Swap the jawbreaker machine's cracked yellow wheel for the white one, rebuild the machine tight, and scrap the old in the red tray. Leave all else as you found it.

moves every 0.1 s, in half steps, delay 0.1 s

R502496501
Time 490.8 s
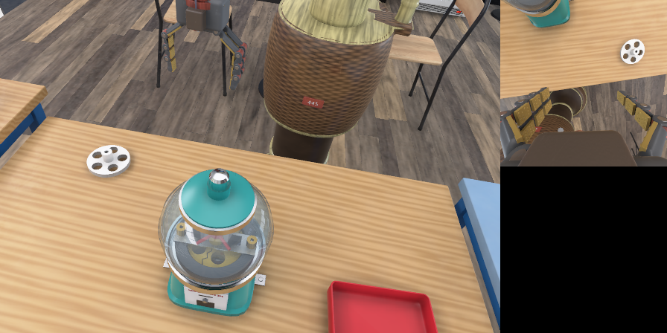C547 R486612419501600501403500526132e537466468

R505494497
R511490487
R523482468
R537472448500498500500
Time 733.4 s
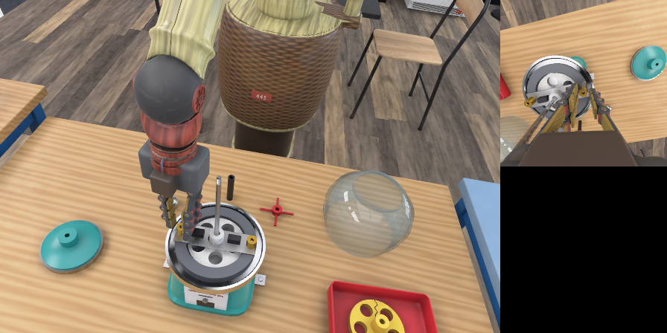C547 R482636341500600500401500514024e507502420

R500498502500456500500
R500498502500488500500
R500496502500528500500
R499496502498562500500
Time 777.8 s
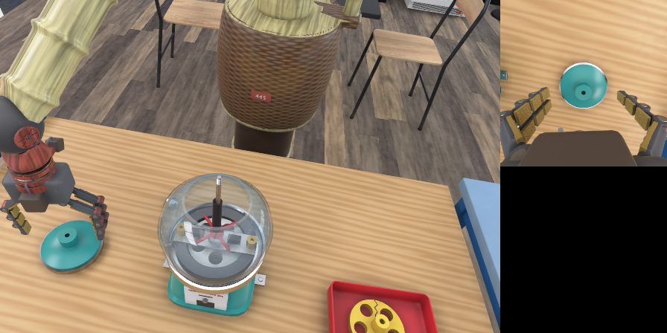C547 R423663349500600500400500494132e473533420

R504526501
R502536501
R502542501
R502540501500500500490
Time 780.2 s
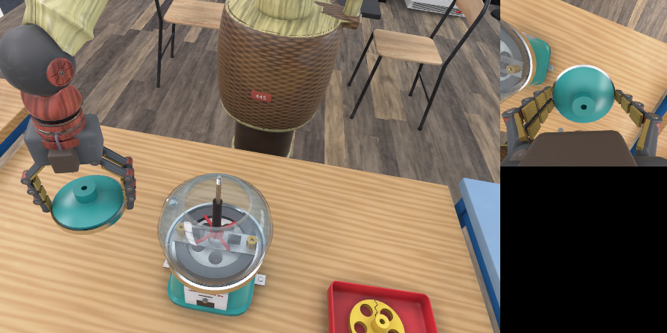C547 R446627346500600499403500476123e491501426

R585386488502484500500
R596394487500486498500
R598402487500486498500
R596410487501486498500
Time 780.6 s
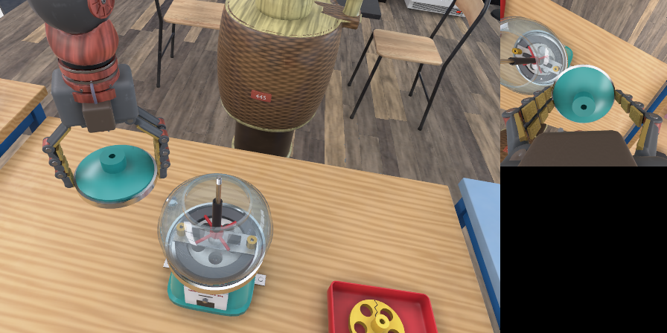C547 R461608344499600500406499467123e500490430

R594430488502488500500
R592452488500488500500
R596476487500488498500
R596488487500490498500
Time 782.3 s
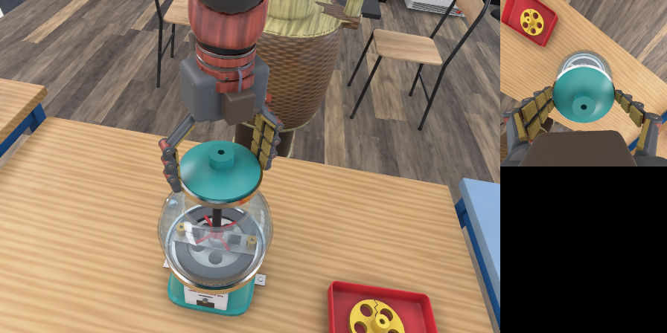C547 R499599338500600500412500453123e518483431

hold
hold
R500496502
R500500500
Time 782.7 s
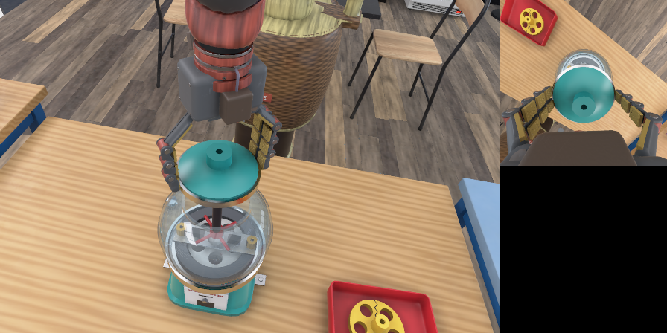C547 R498599339500600500412500453123e518483431

R498504500
R499508502
R499508504
R499506504
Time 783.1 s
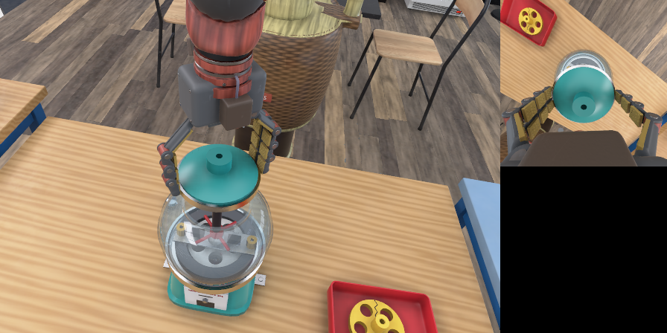C547 R498602338500600500412500453123e518484430

R499506502
R499506502
R499506502
R499506502
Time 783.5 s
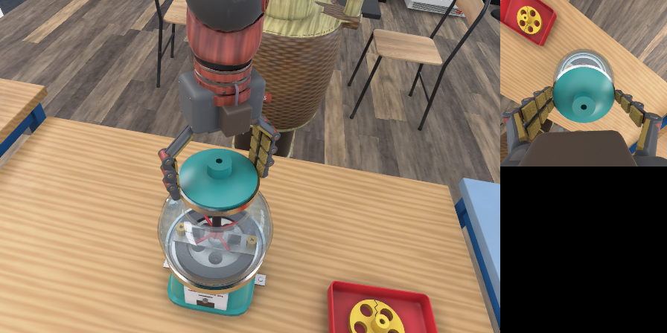C547 R498604338500600500412500453123e518485430

R499506504
R499506504
R499506502
R499506502
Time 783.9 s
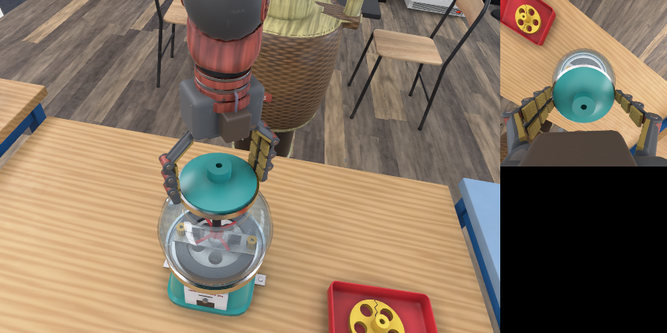C547 R498606338500600500412500453123e518486429

R499506502
R499506502
R499506502
R499506502
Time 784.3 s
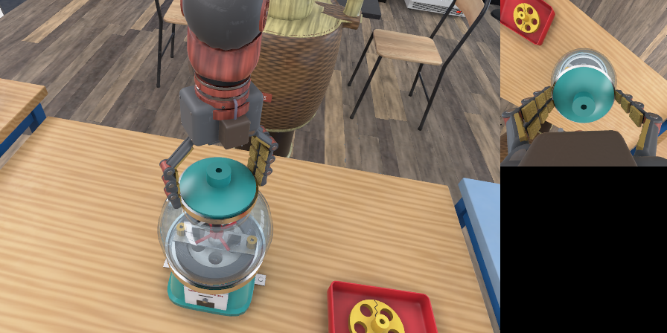C547 R498609338500600500412500453123e518487428

R499506504
R499506504
R499506504
R499508502
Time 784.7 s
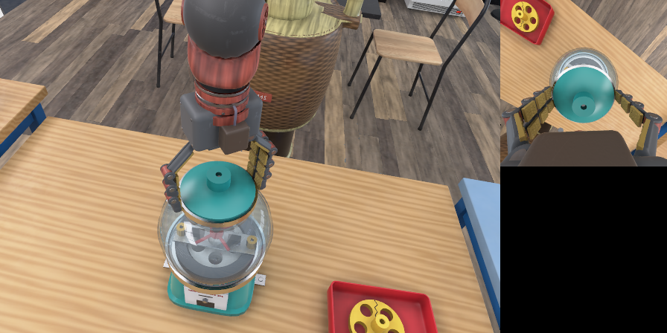C547 R498611338500600500412500453123e517488427

R499508502
R499506502
R499504502
R499506504
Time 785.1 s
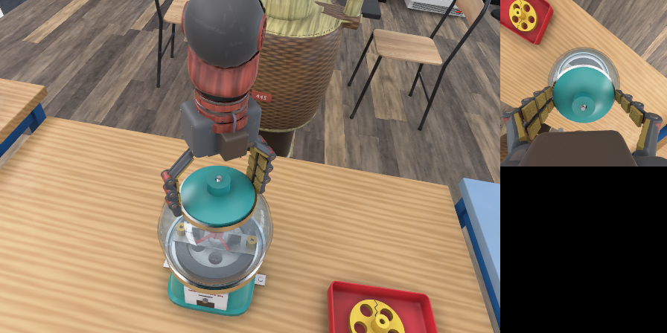C547 R498613338500600500412500453123e517489427

R499506504
R499506502
R499506502
hold
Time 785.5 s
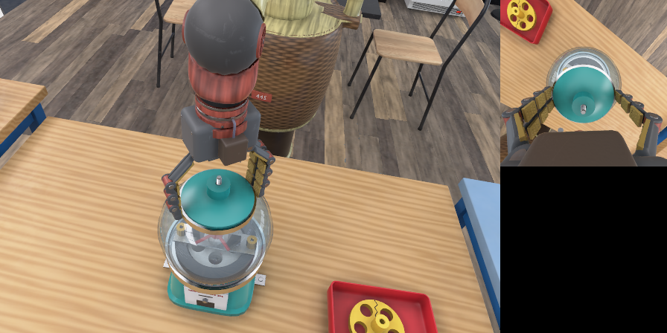C547 R498616338500600500412500453123e517490426

hold
R499496502
hold
hold
hold
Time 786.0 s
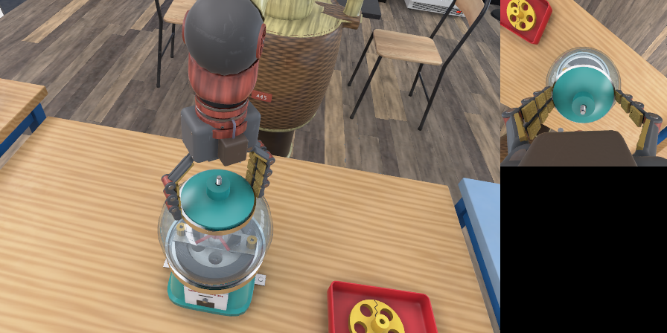C547 R498616338500600500412500452123e517490426

R499494504
hold
hold
hold
R499496502500500500510
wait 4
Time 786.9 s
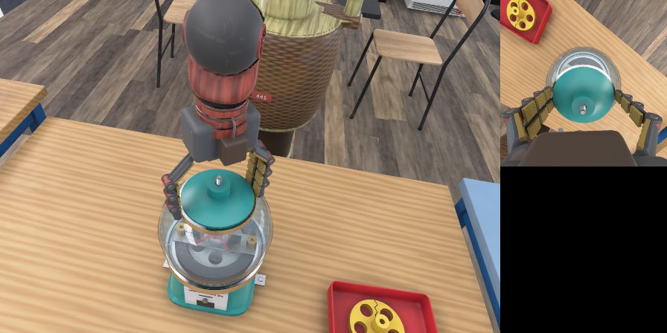C547 R498615338500600500412500452125e517490426

hold
hold
R499492502
R499482504
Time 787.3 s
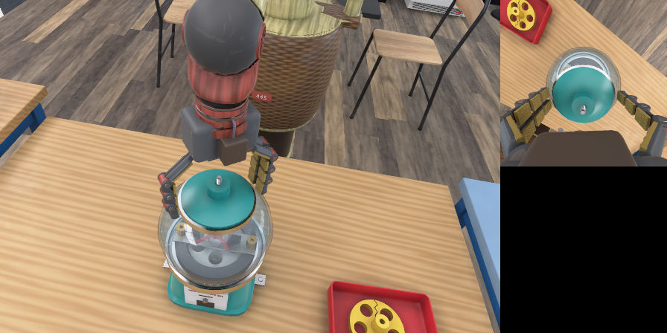C547 R498615338500600500412500452132e517490426

R499456504
R499430504
R499406502
R497400505500498500460
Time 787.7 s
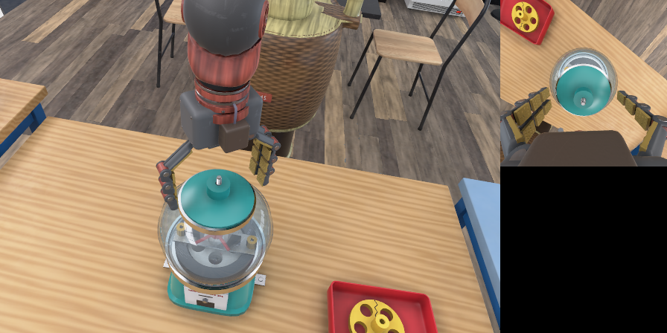C547 R498605338500600500412500452132e518484430

R491412514500494500460
R482440529502490500460
R468466547502484500500
R454484567500476500500
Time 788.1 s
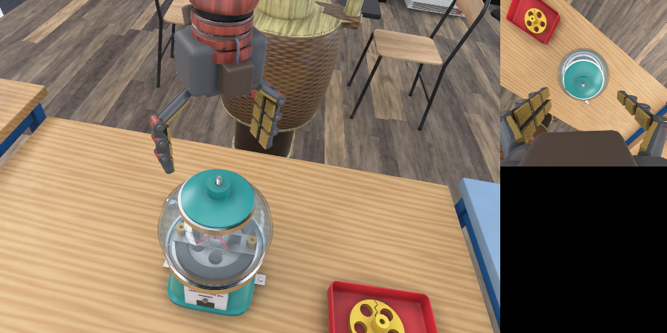C547 R496590342500600500415500448132e518477437

R443502588500468500460
R434516600500462502460
R434538600502460501460
R438558591502460501460
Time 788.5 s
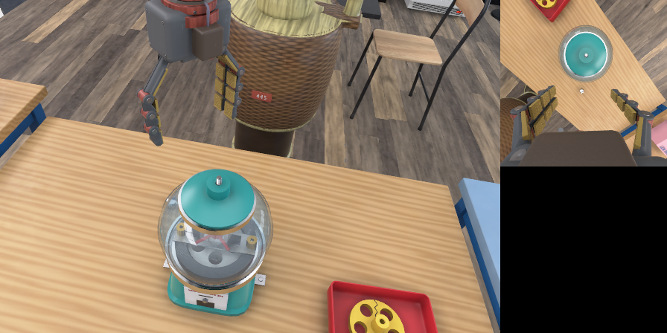C547 R484592360500600499430499428103e513471449

R447582579502460500460
R456598566500458500460
R467610549500458502464
R478616536500460502500
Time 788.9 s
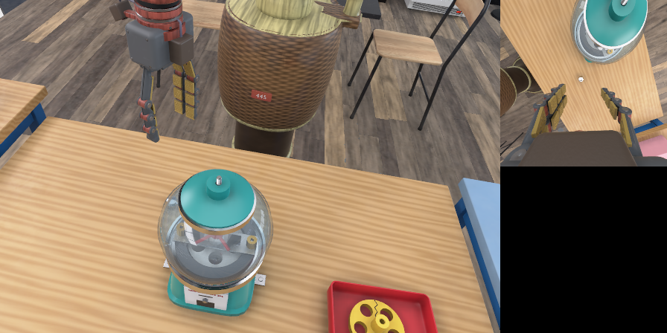C547 R473610376501600500455500411066e507476448

R487622524500464502500
R492624516500470502500
R495626512500480502500
R499624504
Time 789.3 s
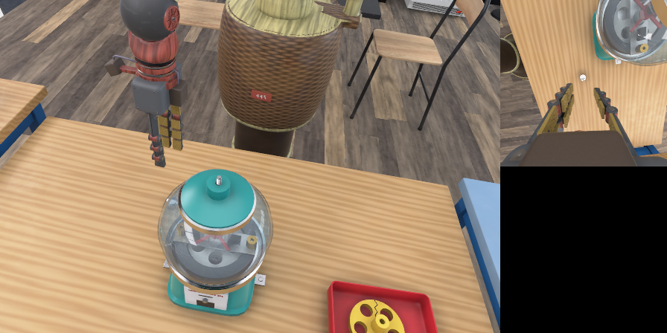C547 R470636380501600501478501402044e500489438

R502614501498498500500
R502596500
R502568501
R502542500
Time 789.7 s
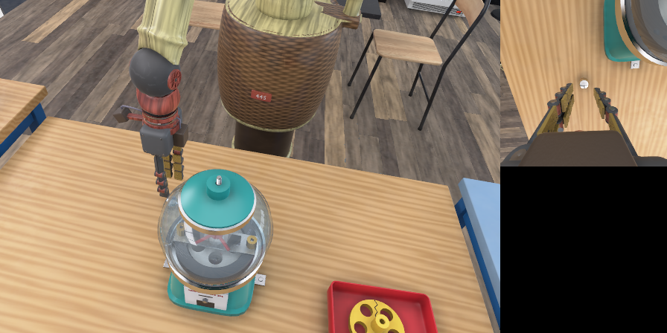C547 R470659380501600501480501402044e495503430

R502520501
hold
hold
hold
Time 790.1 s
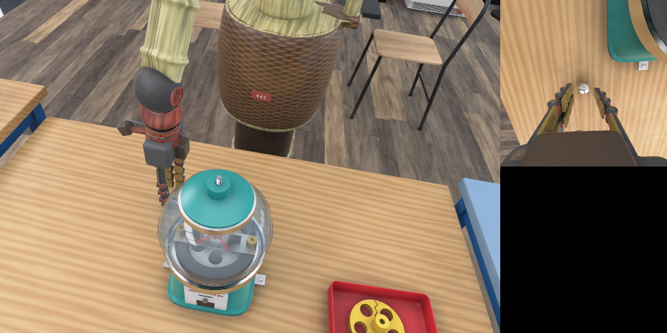C547 R470664380500600500480500402044e495505429

hold
hold
R502498500
hold
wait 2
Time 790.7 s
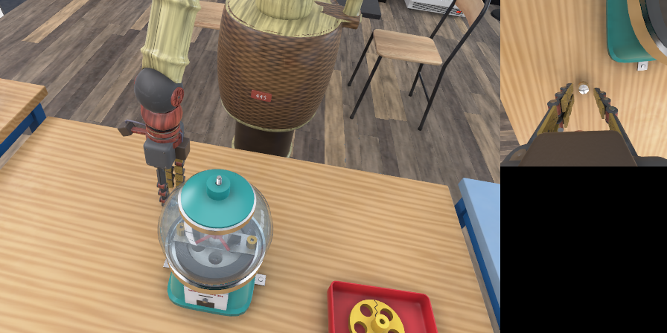C547 R470664380500600500480500402044e495505429

R502502501
R502512501
R500524502
R500530502500500500480
R500528502
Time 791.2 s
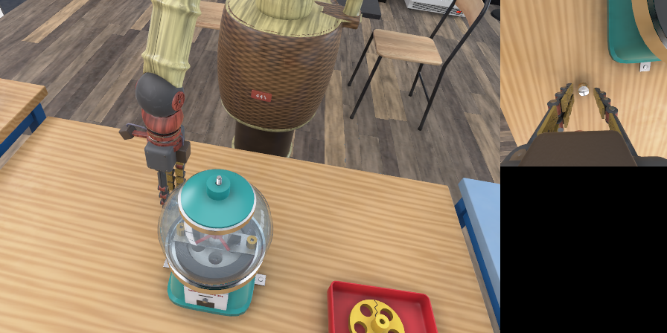C547 R470668380500600500480500402044e494509427

R500518502498500500476
hold
hold
R500496502
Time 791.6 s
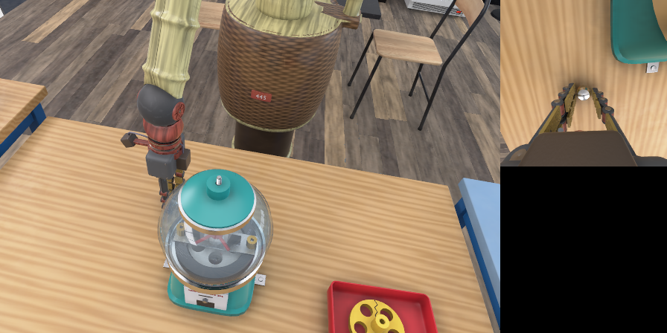C547 R470671380500600500480500402029e494511426

hold
hold
hold
hold
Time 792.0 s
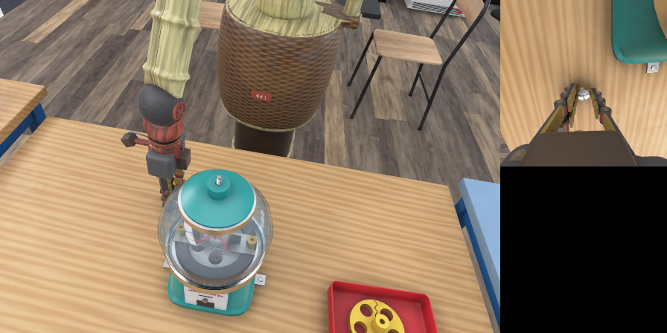C547 R470672380500600500480500402028e494511426

hold
R500486502500500500490
R500472502
R500448500
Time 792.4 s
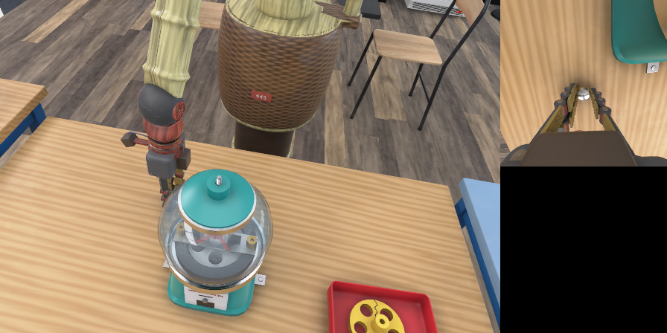C547 R470670380500600500480500402028e494509427

R502426500
R503406497500496500500
R505396495502488500500
R511394487502476500500
